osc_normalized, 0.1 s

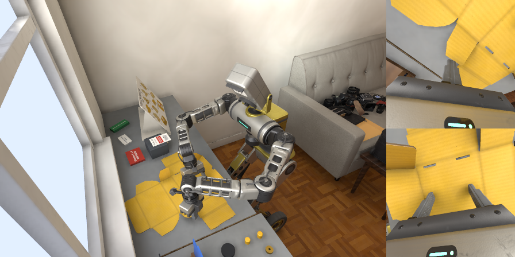R 452 86 17, -2 38 -93, 100 6 0, 81. L 550 241 45, 0 7 -100, -90 -44 -3, 0. Base. Camera 763 789 1000, -32 -71 -62, -88 47 -8

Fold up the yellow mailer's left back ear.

[0.000, 0.000, 0.000, 0.000, 0.000, 0.000, -0.49, 0.002, -0.078, 0.014, -0.044, -0.011, -0.079, 1.00, 0.000, 0.000, 0.000]
